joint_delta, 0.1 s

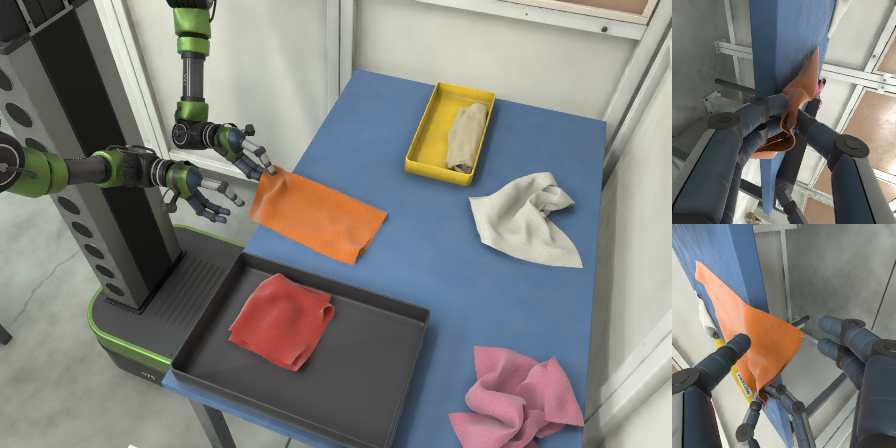R joints -85 -24 77 -99 -82 -47, 308 -50 8, 78 16 -61, -62 0 -79, 61, tips 0 -40 146, 12 39 146, -12 38 146. L joints -72 -19 61 -123 -89 -33, 347 72 24, 92 -17 -34, 34 0 94, 0, tips 0 8 146, 12 -5 148, -12 -5 147. Torso joints 738. Base. Camera 836 -715 892, -25 61 -75, 93 38 0

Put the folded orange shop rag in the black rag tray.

R500500500500500500499t500500500i500500500m500500500 L444491516531460472500t500475486i500521489m500520489 B500500500
